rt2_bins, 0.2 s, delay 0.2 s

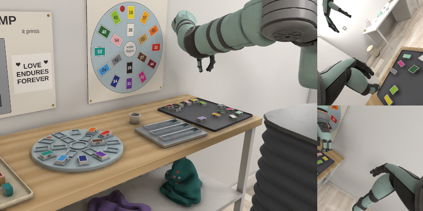R 506 -270 1109, 0 0 -100, 100 0 0, 81, tips 13 -10 103, 18 89 104, 3 90 105. L 580 -30 956, -1 -5 -100, 8 100 -5, 25, tips 13 -20 105, 18 -58 105, 3 -58 105. Base. Camera -345 806 1199, 79 -53 -31, -55 -84 5

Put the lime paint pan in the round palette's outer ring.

0 128 128 128 128 128 128 0 128 128 128 128 128 128 128 128 128 128 128 128 128 128 128 175 128 128 128 128 128 128 128 128 128 128 128 128
